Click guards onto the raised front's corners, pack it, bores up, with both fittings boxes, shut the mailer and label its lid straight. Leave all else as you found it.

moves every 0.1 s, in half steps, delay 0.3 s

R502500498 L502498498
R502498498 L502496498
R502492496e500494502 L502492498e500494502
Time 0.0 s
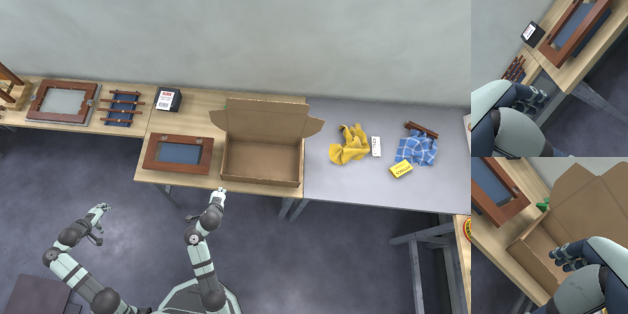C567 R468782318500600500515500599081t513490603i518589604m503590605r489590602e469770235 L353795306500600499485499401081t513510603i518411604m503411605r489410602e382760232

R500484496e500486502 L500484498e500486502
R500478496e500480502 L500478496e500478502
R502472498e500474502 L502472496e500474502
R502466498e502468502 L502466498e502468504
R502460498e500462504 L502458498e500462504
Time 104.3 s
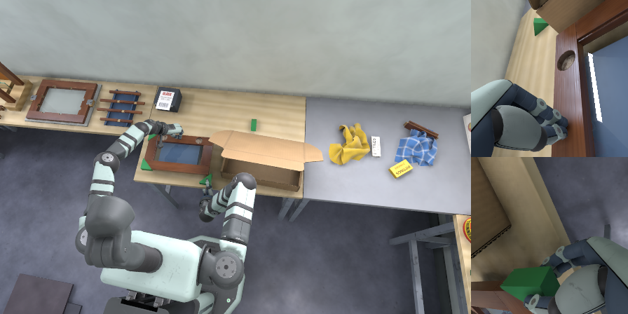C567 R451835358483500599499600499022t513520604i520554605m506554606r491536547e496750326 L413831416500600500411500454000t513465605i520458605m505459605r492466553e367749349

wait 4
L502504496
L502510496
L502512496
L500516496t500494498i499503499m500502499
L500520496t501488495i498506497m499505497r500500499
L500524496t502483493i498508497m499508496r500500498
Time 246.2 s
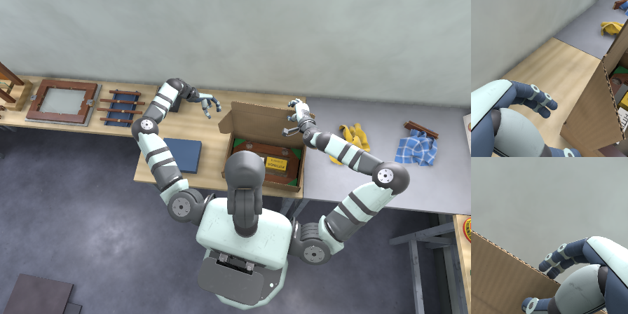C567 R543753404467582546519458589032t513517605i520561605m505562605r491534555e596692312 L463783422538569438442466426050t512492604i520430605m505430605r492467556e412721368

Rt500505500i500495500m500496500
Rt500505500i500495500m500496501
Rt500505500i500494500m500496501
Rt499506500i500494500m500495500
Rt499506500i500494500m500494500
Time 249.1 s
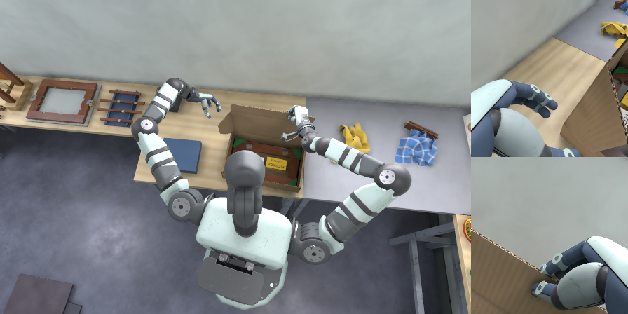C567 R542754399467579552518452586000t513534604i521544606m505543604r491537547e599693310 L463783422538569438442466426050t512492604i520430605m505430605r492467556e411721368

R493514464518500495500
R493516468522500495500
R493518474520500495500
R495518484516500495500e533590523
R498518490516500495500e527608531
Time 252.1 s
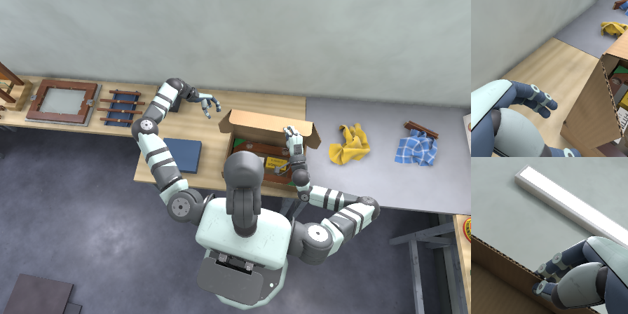C567 R539765389475540588509410543000t513535604i521545606m505546604r491537547e609767308 L463783422538569438442466426050t512492604i520430605m505430605r492467556e412721368

R502500498500500500500
hold
R502500496
hold
hold
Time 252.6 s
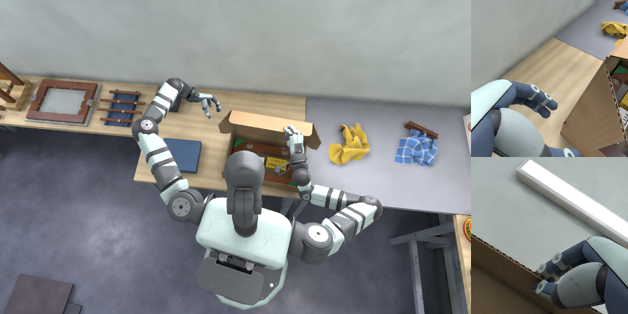C567 R539765389475541588510411544000t513536604i521545606m506546604r491537547e609766308 L463783422538569438442466426050t512492604i520430605m505430605r492467556e412721368

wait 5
Rt504523489i496488495m498489495
Rt501506498i499497499m499497499
Rt500499500i500501500m501500500
R502500498m501501500
Rt500500499i500501500
Rt500500499m500501500
Rt500497499i500503499m500503499
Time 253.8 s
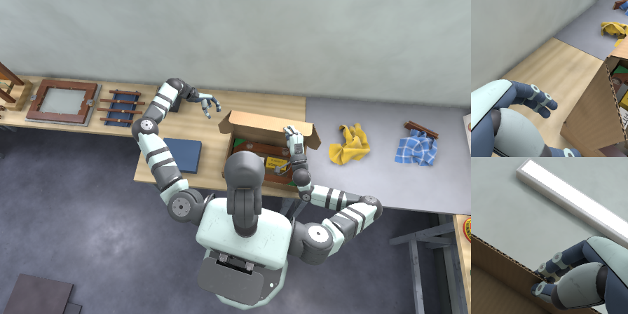C567 R539765389475541588509411544001t513533605i521547606m506547605r491537547e609766308 L463783422538569438442466426050t512492604i520430605m505430605r492467556e412721368

Rt500492500i499509499m500508500r500499503
Rt500489501i500513499m500513500r500498505
Rt500488501i499512499m499513501r500498506
Rt500489500i499509499m499511500r500500504
Rt500489500i499508500m499509500r500500504
Rt500489500i500509500m500509500r500500504
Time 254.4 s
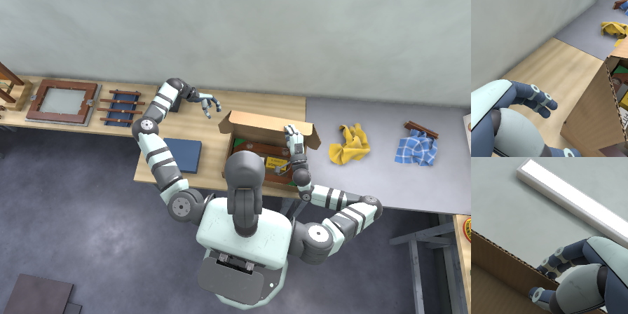C567 R539765389475541588509411545016t513527604i521555606m506556605r491535550e609766308 L463783422538569438442466426050t512492604i520430605m505430605r492467556e412721368

Rm500506500r501499504
Rt500495500m500502500r501498503
Rm500499500
hold
Rr500499500
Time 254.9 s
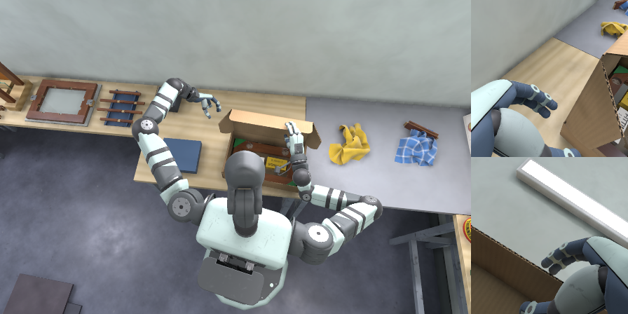C567 R539765389475541588509411545048t513510604i520570605m506572605r492534557e609766308 L463783422538569438442466426050t512492604i520430605m505430605r492467556e412721368

R502496494
R507488482496500500500
R513482469494500500500r500501497
R513478463494500502500
R509480468
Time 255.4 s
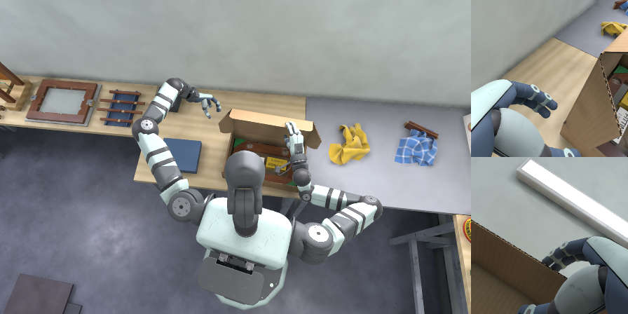C567 R539765389475541588509411545049t513508604i520570605m506571605r492532558e609766308 L463783422538569438442466426050t512492604i520430605m505430605r492467556e412721368

R503488480
hold
R500500498
hold
R504486498502496498500
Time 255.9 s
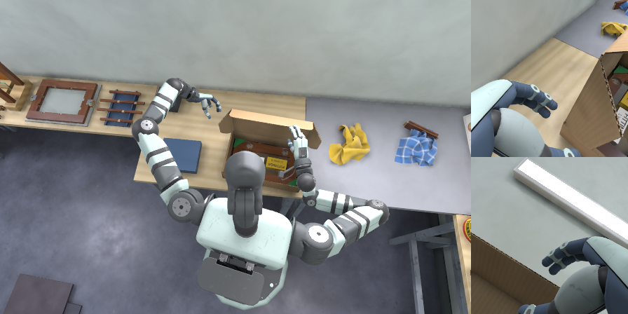C567 R542760382475544586510413548049t513508604i520570605m506571605r492533556e612764303 L463783422538569438442466426050t512492604i520430605m505430605r492467556e412721368

R516444501512486490500
R530412505519474479500 L500498498
R538418507517464475500 L502498498498498500500
R542440508509456474500 L502498498
R544462510499452472500
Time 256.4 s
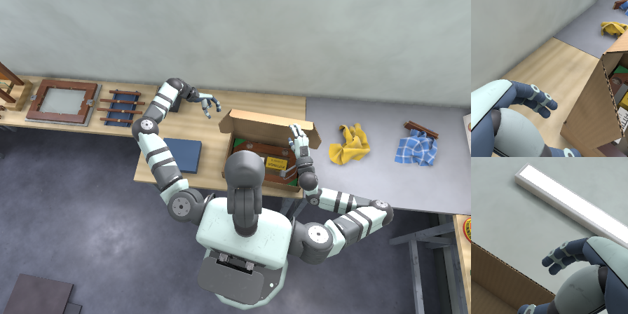C567 R543755383472542586505411545049t513508604i520570605m506571605r492533556e616757301 L463783422538569438442466426050t512492604i520430605m505430605r492467556e412721368

R545478512489454472500
R543490514481456473500 L500498500
R541496514475460473500 L500498500498502500500
R539502515467466475500
R537506513461472476500 L500500498
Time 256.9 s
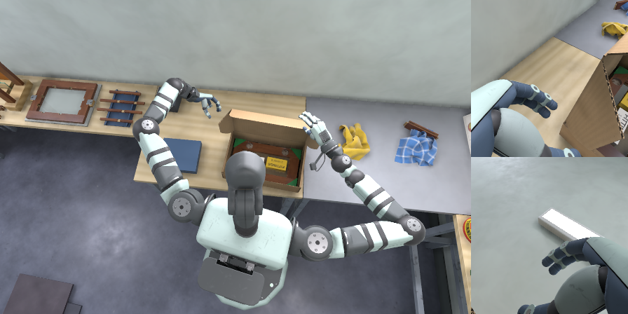C567 R555742386450550571464414536049t513508604i520570605m506571605r492533556e624734283 L463783422539568438442465426050t512492604i520430605m505430605r492467556e412721369

R535508513457478478500
R533510513453482480500 L498498498
R531514513451490482500e471454567
R531516513449496482500 L500498500498500500500
R529520513447502484500
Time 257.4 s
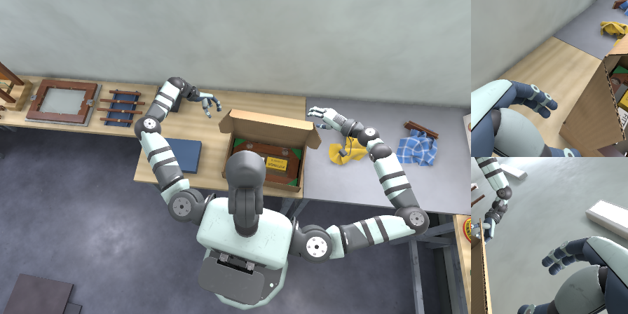C567 R565744389449579534436439548049t513508604i520571605m506571605r492533556e620722294 L463783422538568437442465427050t512492604i520430605m505430605r492467556e413721369

R531522513447508486500
R530526511450514490500
R530528509452520492500 L500498498
R530536509452524494500 L502498498498500500500
R532540511452526496500 L502498498
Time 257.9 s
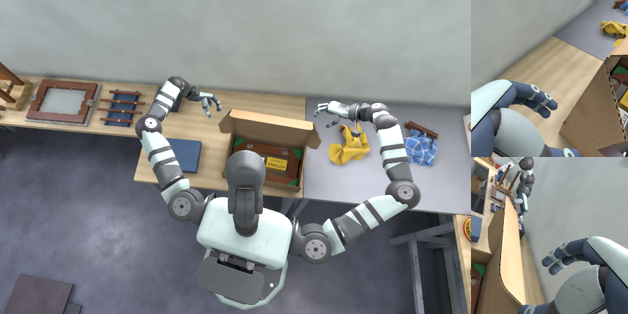C567 R574750392461592491431477569049t513508604i520571605m506571605r492533556e609710310 L463783423538567436442464427050t512492604i520430605m505430605r492467556e414721370

R532548509454528498500
R530556507458532502500
R530570505462536503500 L500498498
R532582503464538505500 L502496498498500502500
R530598503468536509500e482580539
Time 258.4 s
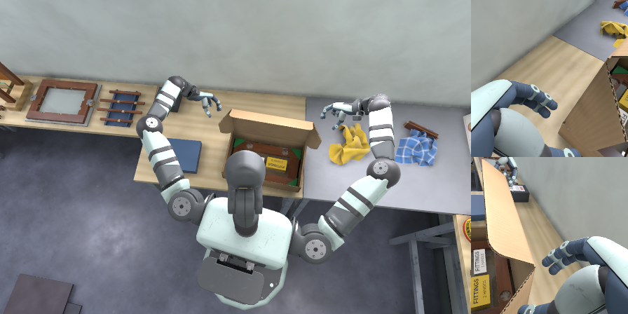C567 R582760394458582462450514586049t513508604i520571605m506571605r492533556e598711325 L463783423538566436442463428050t512492604i520430605m505430605r492467556e415721370

R526598501476532509500e481584533
R512556500488518504500e491550518 L500500498
R502516496
hold
hold
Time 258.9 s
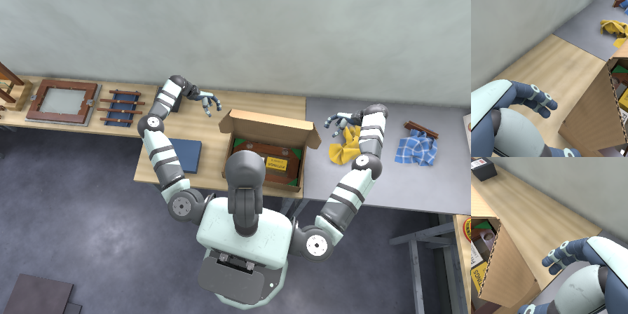C567 R589783396439566456476537590049t513508604i520571605m506571605r492533556e595727332 L463783423537566435442462428050t512492604i520430605m505430605r492467556e416721371

hold
hold
R498498496 L502500496
R498498494
hold
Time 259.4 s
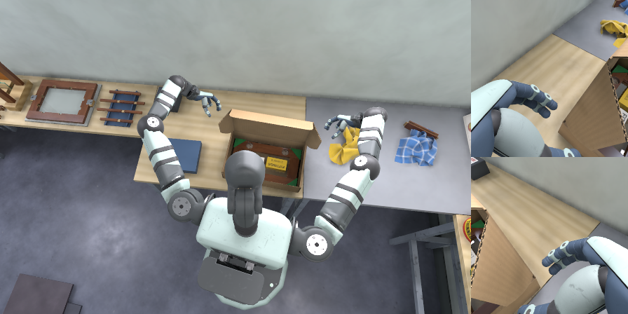C567 R589783396439566457477537590049t513508604i520571605m506571605r492533556e595727332 L463783423537566435442462428050t512492604i520430605m505430605r492467556e416721371

hold
R498498494
hold
R486504497 L512506494
R470510499 L528516489
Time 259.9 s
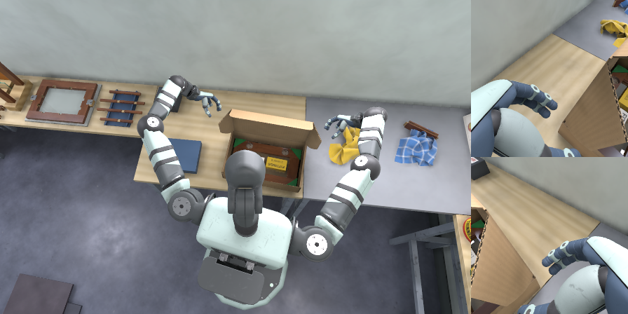C567 R589783396439566457477537590049t513508604i520571605m506571605r492533556e596727332 L463783423537566435442462428050t512492604i520430605m505430605r492467556e416721370

R462514499 L535520485
R460514500 L535522485
R464510501 L534518487502498498500
R464508501502500500500 L534514487
R466504499 L530506487
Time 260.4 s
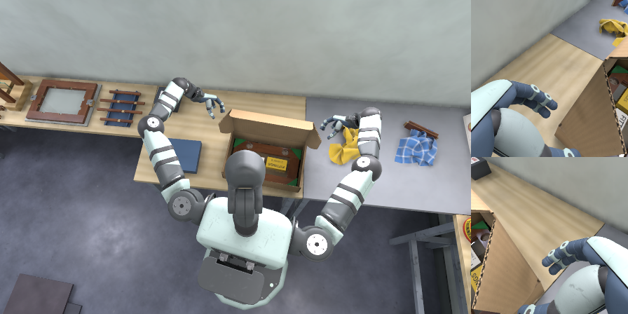C567 R584785396439566456477538590049t513508604i520571605m506571605r492533556e597727331 L468786422537566435442462428050t512492604i520430605m505430605r492467556e416723371

R470502499 L530500487502500500500
R472500499502502500500 L528498487
R474500499 L526498489502500500500
R476498499504500500500 L524500489504500498500
R476498499 L522500489
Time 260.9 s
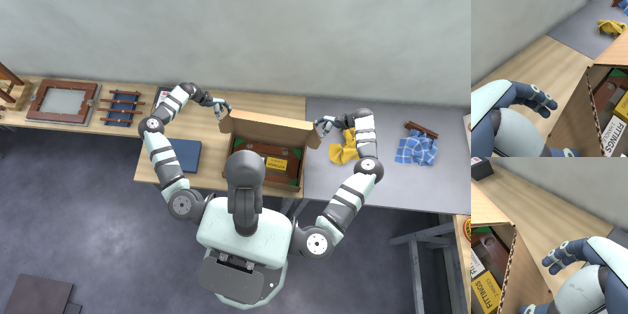C567 R575787397439567457477537590050t513508604i520571605m506571605r492533556e598728330 L477789419538567436442463427050t512492604i520430605m505430605r492467556e415725371

R478498497504500500500 L520498487502500500500t501499501
R480498497 L518498487504500500500
R482500495502500500500 L518498487
R482498497504500500500t501501500 L516498489504500500500
R488498496 L512498492
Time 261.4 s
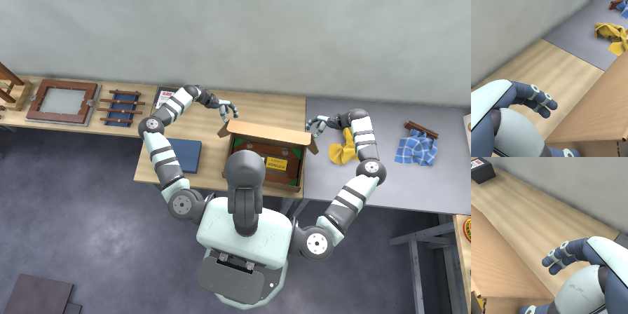C567 R569787398440568459477535591050t512508604i520571605m506571605r492533556e601729328 L483790417538568437442465427050t512492604i520430605m505430605r492467556e415725371

L508498494t504497500
R494500496t505504500 Lt506496500
Lt507495500
R496500496t507504501i500501500m500501500 Lt508497500i500497500m500497500
R506500496t507501501i500505500m500505500 L494498498t509500500i500493500m500494500
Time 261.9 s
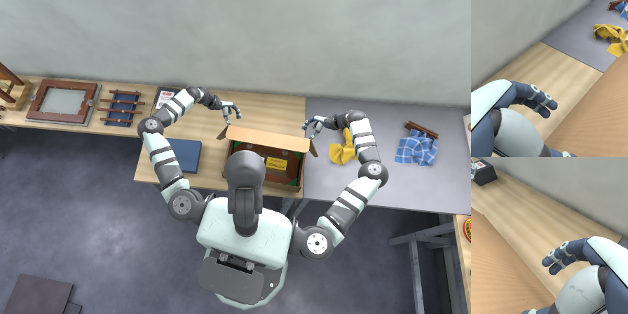C567 R566787398440569460477533592053t509505604i520571605m506571605r492533556e602729327 L486789415538569439442467426053t508495604i520430605m505430605r492467556e414725371

R520498493t508497501i500508500m500508500 L480500503t510503501i500492500m500492500
R530498493t507495500 L470498507t508504501
R536498493500502498500t500495500 L464498507t501504500
R534502491502502498500t497497500 L466500507502498500500t496502500
R534506491504502500500t496498500 L466508505504498498500
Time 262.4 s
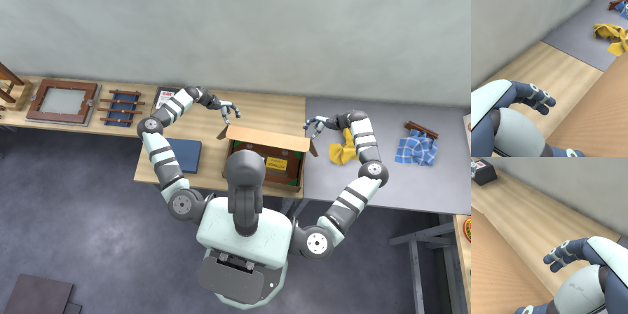C567 R568787398440569460477533591060t516504605i520577605m506577605r492533556e602729326 L483790416538569439441467426061t517497605i520423605m506423606r492467556e414725370

R534516487506506500500e518520487 L466516501506494498500t497501500
R531522485510510498500 L464522499510490498500
R529528483514510497500 L466526497514488495500t499500500
R529530483516510497500 L468530495514488495500
R521522485512508500500 L476522495510490498500
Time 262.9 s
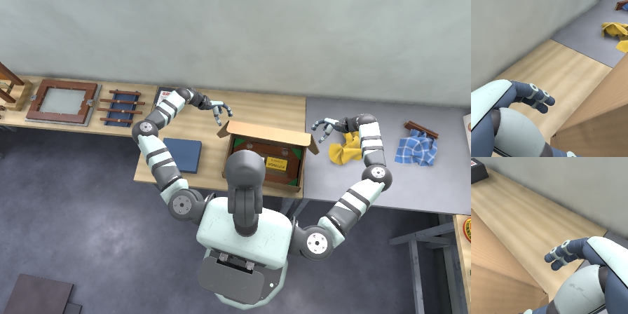C567 R578791396439571466481529594066t513500605i520578605m506578605r492533556e607732321 L473793418542571444445471422066t513500605i520422605m506421605r492467556e407727367

hold
R500500498500502500500
L500500500
hold
hold
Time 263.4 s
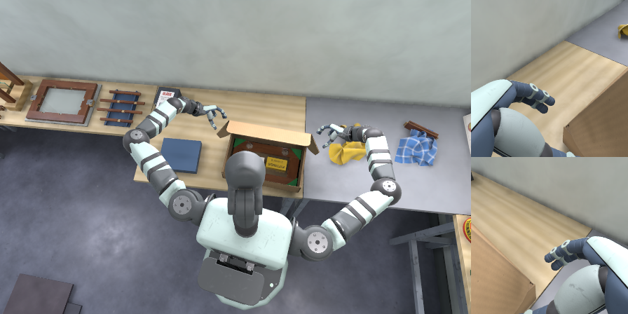C567 R583795394438574475487521597066t513500605i520578605m506578605r492533556e612736314 L468797418547574452449478417066t513500605i520422605m506421605r492467556e401730362

hold
hold
L500498496
R500498498
hold
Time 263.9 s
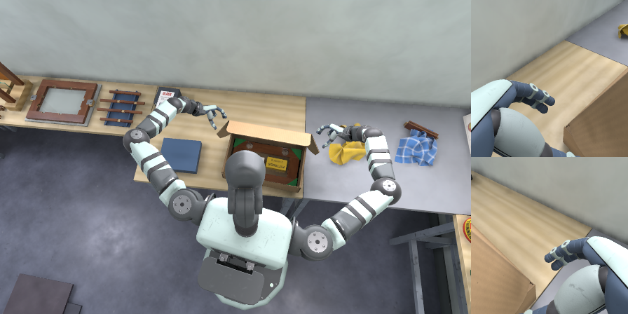C567 R583795394438574475487522597066t513500605i520578605m506578605r492533556e612736314 L468798418547574452449478417066t513500605i520422605m506421605r492467556e401730362

R500498496
hold
R498500494504500500500 L500500494504500498500
R493504484514500497500 L501504480518500495500e471518477
R489508474522500495500 L503506468528500495500
R487508468526500495500 L507504464526500495500
R489504472524500495500 L513500471520500495500
R495504484514502497500 L517502481
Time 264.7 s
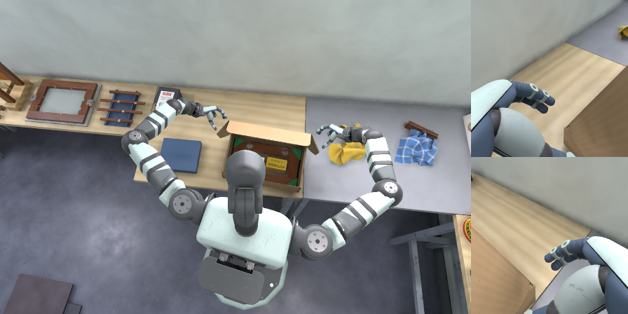C567 R582796393438576478487518598066t513500605i520578605m506578605r492533556e614737311 L468798417548576456449483416066t513500605i520422605m506421605r492467556e398732360

L522502489
L524504491
L522502487
L519500483
L519500483
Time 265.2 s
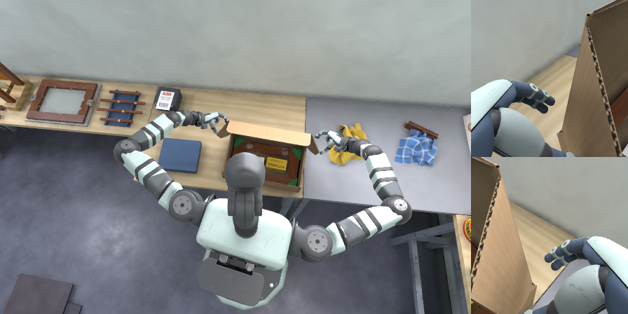C567 R580798388441580491488503599066t513500605i520578605m506578605r492533556e619740301 L473799411550580467449497414066t512500605i520422605m506421605r492467556e393734355

L523500485
R498500498 L524500487
R488500500 L522500489t501500499
R480500501 L522500491t502500499
R478498499 L524498491
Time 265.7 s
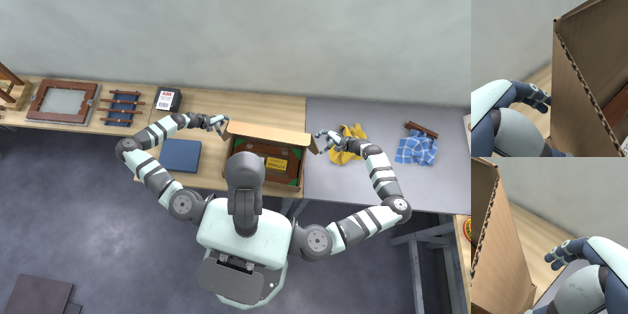C567 R580798388441580491488503599066t513500605i520578605m506578605r492533556e619740300 L478800408550580467449497414066t512500605i520422605m506421605r492467556e394734356

R478500497 L522498493i499500500
R478500495
R478500495 L504498496t503499501i500501500
R478500495 Lt503498501i500501500
R476500497t501501500
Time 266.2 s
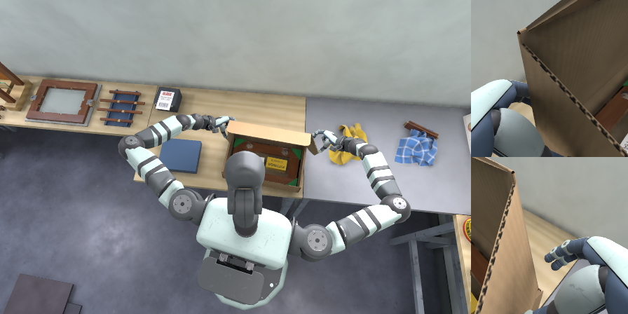C567 R575798389441580491488503599066t512499605i520578605m506578605r492533556e619741301 L484800406550580467449497414067t512501604i520421605m506421605r492467556e396734358

R476500497
R478500497
R478500499
R478500501
R478500501t502502500
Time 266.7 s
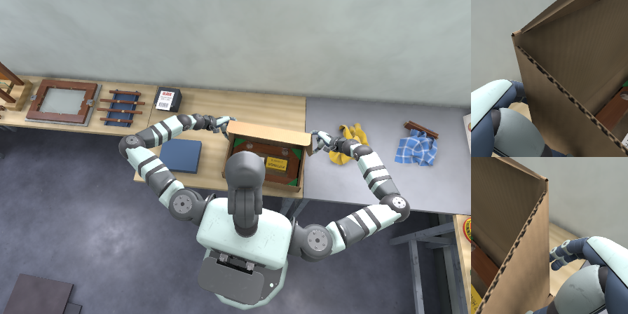C567 R569799388441580491488503599067t512499604i520579605m506578605r492533556e619741302 L484800406550580467449497414067t512500604i519421605m506421605r492467556e396734358

R480500501i500499501 Lt503498501i501501501
hold
R496498498
Lt501498500m500501500
Rt503503500 Lt500493500i500503500m500503500r500500499
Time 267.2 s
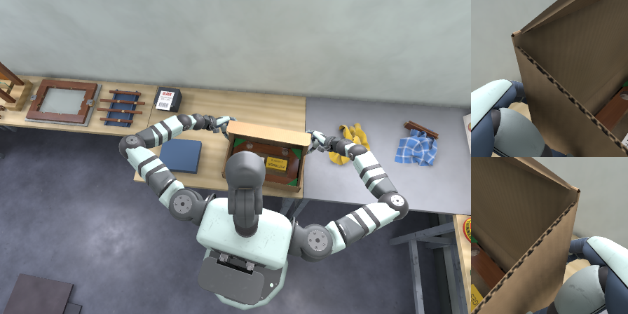C567 R564799389441580491488503599068t512499604i520580605m506579605r492533556e618741304 L484800406550580467449497414067t513500605i520421606m506421605r492467556e396734358

R498498494504500500500t503503501 L500498492504500500500t500487500i499506500m500507499r500500497
R493496480514500497500i499498500 L497494478514500497500t501484500i499507500m500507499
R491492466522500495500t503503501 L495492466522500495500t501491501i500504501m500504500r500500497
R490488458526500493500t503503501 L492490458526500495500t502495500i500505500m500505500r500500498
R490492458526500495500i500498500e512516451 L492492456528500493500t502499500r500500498
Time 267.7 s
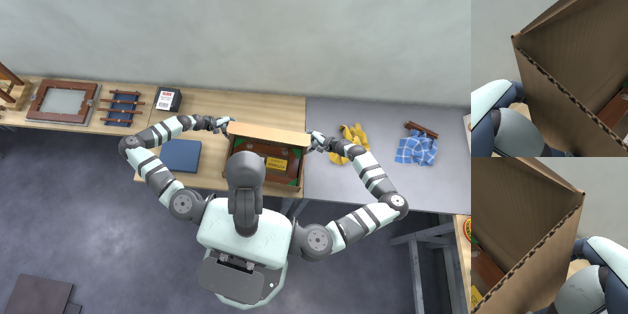C567 R564799388441581492488501599067t512499604i520579606m506579605r492533556e618741303 L484800406550581469449499414059t511495605i520423606m505424605r492466554e396734358

R490498460524500495500i501498500e510516452 L492498460526500493500t503501499i500503499m500502500r500500498
R493504464524500495500t503501500e508514454 L493506462524500495500t503502500r500499499
R493514468526500495500 L493514468526500495500i501500500
R495520470526500495500t503500500 L493520470526500493500t503501500m500499500r500499501
R495524470526500495500t503500500 L493524472526500493500t503501500r500500502
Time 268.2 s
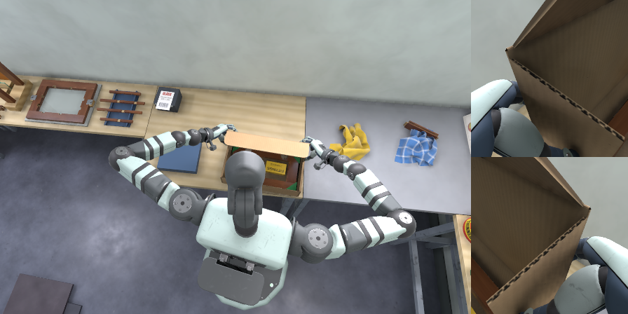C567 R561798379446583511487478597064t512502605i519578605m506579605r492533556e622744290 L482799396555583488449522417052t511492605i519426605m505428605r492466550e388737348

R497526472526500495500 L493528474526500495500t502502500
R499530474526502495500 L493530476526500495500r500500502
R501530476526502493500 L493530478526500493500e506526506
R501530478526500493500 L491532480526500493500t501500500e510532510
R501532480524500495500t501500499 L489534482526500495500r500501501
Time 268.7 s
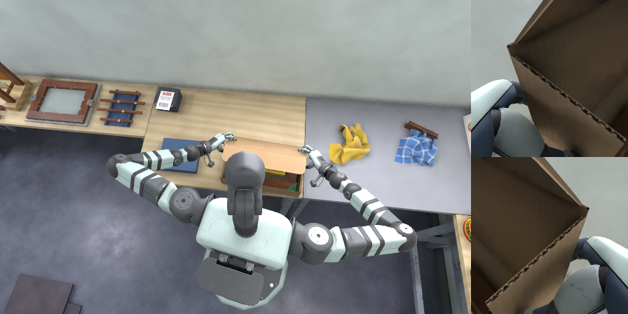C567 R560804373450580532485456588065t513501605i520578605m506579605r492533556e623748280 L480805390559581508451544425055t511494605i520425605m505427605r492466552e385741343

R503532482524500495500 L491534484526500495500
R503528484522500495500t501500500 L491530486522500495500
R502516490514500497500 L496518492512500498500r500500501
Rt501501500 Lm500501500
Rt500501500i499500500
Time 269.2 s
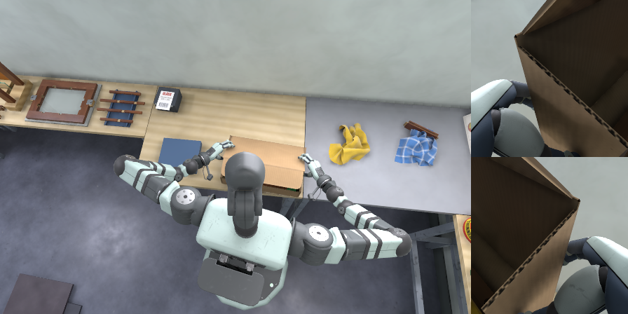C567 R561813368454573551482436575066t514499604i520578605m506579605r492533556e621756277 L478814386563573528453564439057t512495604i521424605m505426605r492466554e388751346

hold
Rt500501501
Rt500501501 L500500498
R498500502i501500500
hold
Rt500502500
hold
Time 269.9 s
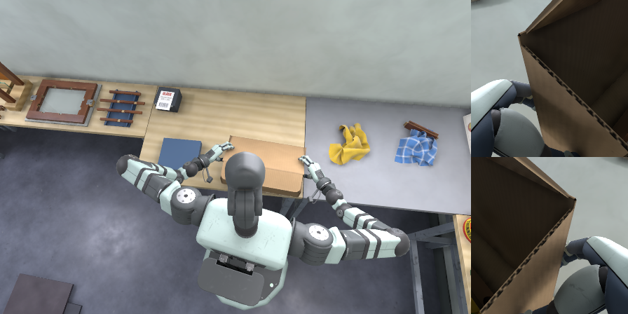C567 R561813368454571553482434573067t513499605i520578605m506579605r492533556e621757277 L477814385563572529453565440057t511495604i521424605m505427605r492466555e389751347

hold
R510492498 L490494500
R520486495 L480488503
R524482493 L476484503
R524480491t500499500 L474480501t501502500i499500500m500498500r500500501
R526472491 L470470503t500505500i499496500m500494500
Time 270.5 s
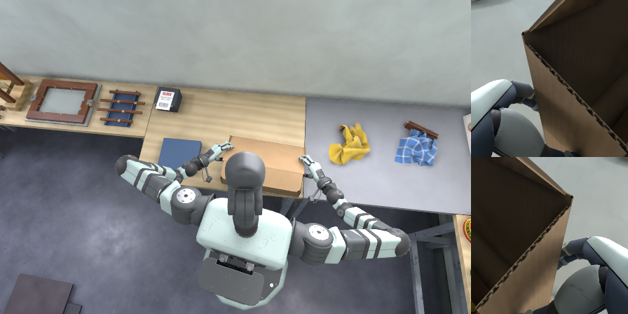C567 R563813368454572553482435573065t513501605i520578605m506579605r492533556e621757277 L476814386563572529453565440057t512495604i520425605m505427605r492466555e388751346

R524470493 L474470503t500505500
hold
hold
R500500500 Li501500500
R506492498 L494490500
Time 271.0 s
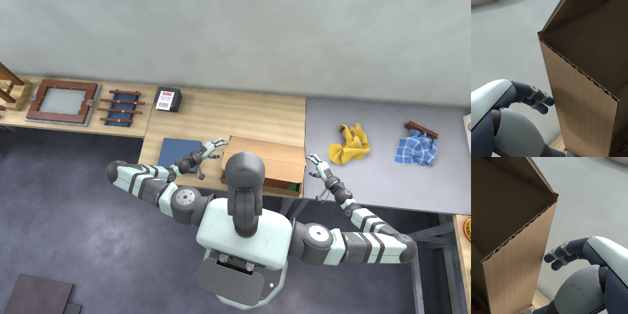C567 R569806366454571553482434573066t513500605i520578605m506579605r492533556e623751272 L469808387563572529454565440065t512499605i519421605m505422605r492466556e383745338

R522466493 L478466503
R536442491 L464442505i500501500
R540434488 L458434506
R536442491 L462442505
R520466495 L478468503
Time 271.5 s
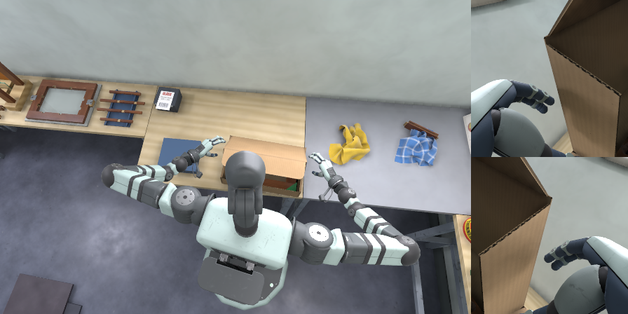C567 R572802366454572553482435573066t513500605i520578605m506579605r492533556e623749269 L467803388563572529454565440066t512500605i520421605m505421605r492466556e380743334

L494490502
L500498502
hold
hold
hold
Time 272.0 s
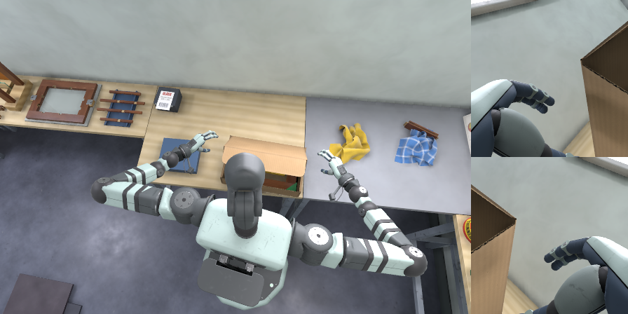C567 R578792365454572552482435574066t513500605i520578605m506579605r492533556e623743262 L461794389563572529454565440066t512500605i520421605m505421605r492466556e376739321

R500498496
R500500496
hold
hold
hold
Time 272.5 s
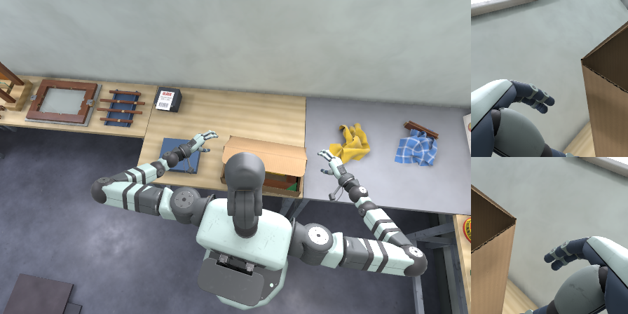C567 R578792365454572553482435574066t513500605i520578605m506579605r492533556e623743262 L460793389563572529454565440066t512500605i520421605m505421605r492466556e376739321

R524454503498496502500t500498500i500502500m500502500 Lt500498500i500502500m500503500
R543410514498490504500 Lt500495500i500505500m500505500
R523396531496484504500 Lm500505500
R488400547496480502500 Lt500495500i500505500m500505500
R452408558496480498500 Lt500496500i500505500m500505500
R426420559494480492500 Lt500496500i500505500m500505500
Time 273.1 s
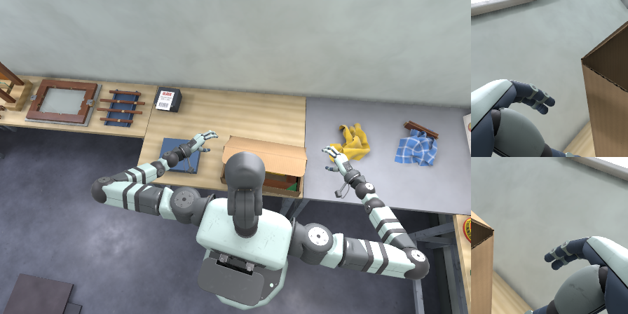C567 R584780367450571549480435573069t512498605i520580605m506580605r492533556e623739260 L460793389563572529454565440059t512497605i520425605m505425605r492466556e376739321

R410428556495482486500 Lt500496500i500505500m500505500
R404436550497486480500e496484598 Lt500496500i500505500m500505500
R396444544499490476500 Lt500496500i500505500m500505500
R392458542499492474500 Lt500496500i500505500m500505500
R385478541501496474500 Lt500496500i500505500m500505500
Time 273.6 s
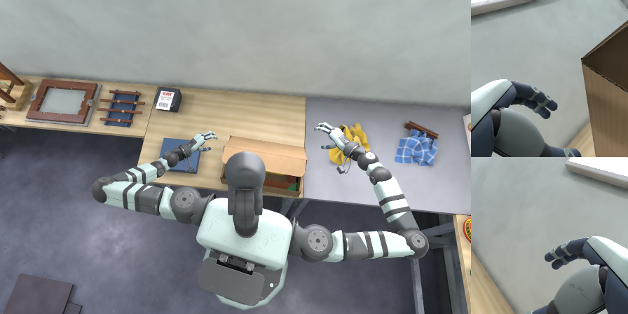C567 R570760380447576537465440572070t512498605i520580605m506581605r492533556e624737277 L461794389563572529454565440047t512491605i520431605m505432605r492466556e376739321

R385500539503500476500 Lt500496500i500505500m500505500
R383518537503500480500e448484606 Lt500496500i500505500m500505500
R397530532503500486500e446500594 Lt500496500i500505500m500505500
R437522518504502492500 Lt500495500i500505500m500505500
R478508503 Lt500495500i500505500m500505500
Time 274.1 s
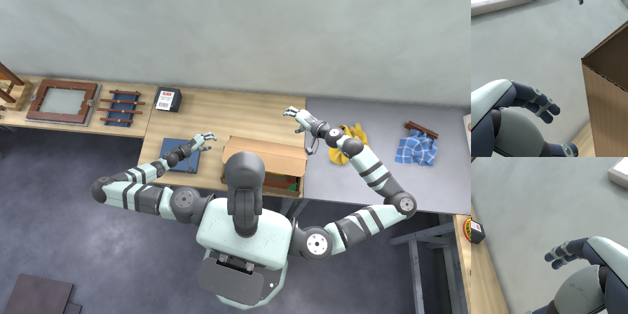C567 R540752392464587535447450569070t512498605i520580605m506581605r492533556e617729305 L460794389563572529454565440034t512486605i520439605m505439605r492466556e376739321

Lt500495500i500505500m500505500
Lt500495500i500505500m500505500
Lt500495500i500506500m500505500
Lt500495500i500506500m500505500
R500500500 L500500502t500495500i500506500m500505500
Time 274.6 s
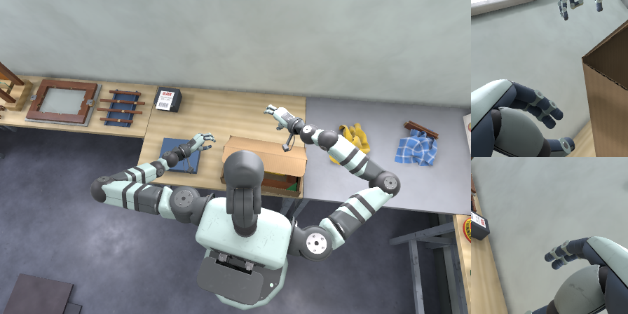C567 R526757397470588537445453569070t513498605i520580605m506581605r492533556e609728318 L460794389563572529454565440018t513478605i520448606m505448605r492466556e376739321

R502500500 L500500502t500495500i500506500m500505500
R504498500 Lt500494500m500505500
Lt500494500
Lt500494500
Lt500497499i500501499
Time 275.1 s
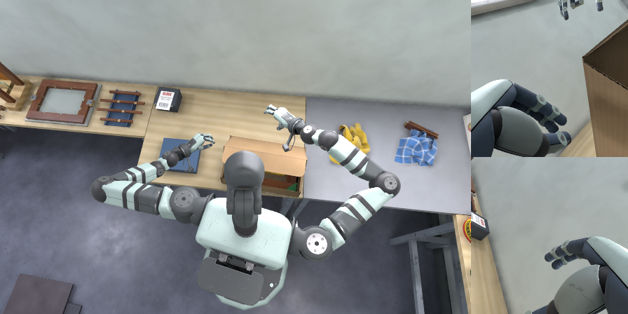C567 R526757397470588536444453569070t513498605i520580605m506581605r492533556e609728318 L460794390563572529454565440003t513471605i520456606m505456605r492466556e376739321

Lt501492497i499504498m500504498r500500499 B499502498
Lt501487494i498506497m499507496r500500498 B494509492
Lt500493498i499503499m499504498r500500497 B487519483
Lt500497499i499502499m500501499 B481529474
Lr500500498 B476538467
